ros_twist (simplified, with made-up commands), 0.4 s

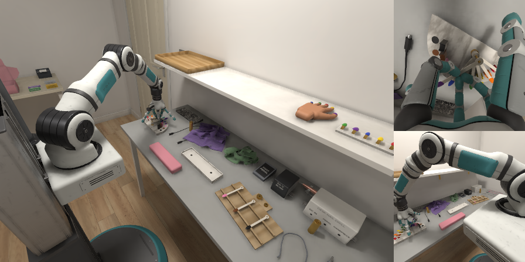R 608 384 67, -1 0 -100, 52 86 0, 6, tips 0 -11 133, 104 -34 136, 7 9 134, -7 9 133, -107 -35 134. Base. Camera 17 -599 745, 58 59 -57, 73 -68 4

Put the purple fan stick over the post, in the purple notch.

twist: {linear: {x: -0.001, y: 0.000, z: -0.014}, angular: {x: 0.02, y: -0.01, z: 0.00}}
gripper: {position: 0.000}
thumb: {thumb_x: 0.000, thumb_y: 0.000, thumb_z: 0.000}
index: {index_x: 0.000, index_y: 0.000, index_z: 0.000}
middle: {middle_x: 0.000, middle_y: 0.000, middle_z: 0.000}
ring: {ring_x: 0.000, ring_y: 0.000, ring_z: 0.000}
little: {little_x: 0.000, little_y: 0.000, little_z: 0.000}
cmd_vel: {linear: {x: 0.000, y: 0.000}, angular: {z: 0.000}}
